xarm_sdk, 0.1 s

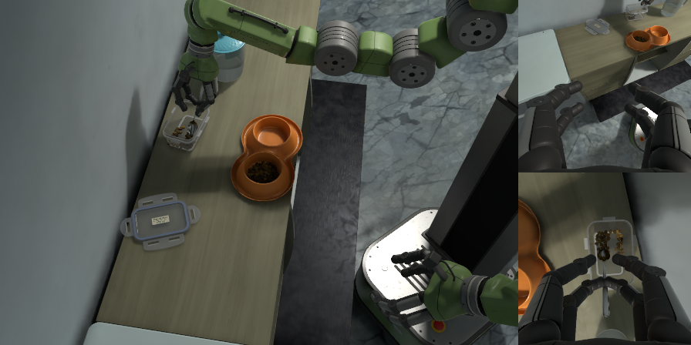R 566 -567 89, 30 12 -95, 53 -85 6, 22, tips 18 -19 146, 18 19 147, -18 6 143, -18 -7 142. L 560 101 227, 25 -68 -69, -94 -34 -1, 64, tips 18 40 147, 18 -40 147, -18 -40 146, -18 40 146. Camera 969 273 1128, -33 -46 -82, -81 59 0
right.set_servo_cartesian([565.8, -567.1, 89.1, 176.2, -18.5, 33.1])
right.set_gripper_position(147)
right.move_thumb(18.4, -19.0, 146.5)
right.move_index(18.4, 18.8, 146.7)
right.move_middle(-18.4, 6.0, 142.6)
right.move_ring(-18.4, -6.6, 142.3)
left.set_servo_cartesian([559.9, 100.6, 226.9, -179.2, -46.6, -70.7])
left.set_gripper_position(435)
left.move_thumb(18.4, 40.3, 146.7)
left.move_index(18.4, -40.2, 146.6)
left.move_middle(-18.4, -40.3, 146.4)
left.move_ring(-18.4, 40.3, 146.3)

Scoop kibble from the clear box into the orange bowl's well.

right.set_servo_cartesian([580.6, -558.1, 88.7, 176.4, -18.9, 32.5])
right.set_gripper_position(146)
right.move_thumb(18.4, -19.1, 147.0)
right.move_index(18.4, 19.2, 147.0)
right.move_middle(-18.4, -12.4, 131.7)
right.move_ring(-18.4, 11.8, 131.5)
left.set_servo_cartesian([560.1, 100.7, 226.8, -179.3, -46.6, -70.7])
left.set_gripper_position(438)
left.move_thumb(18.4, 39.8, 146.7)
left.move_index(18.4, -40.5, 146.6)
left.move_middle(-18.4, -40.9, 146.4)
left.move_ring(-18.4, 40.9, 146.3)
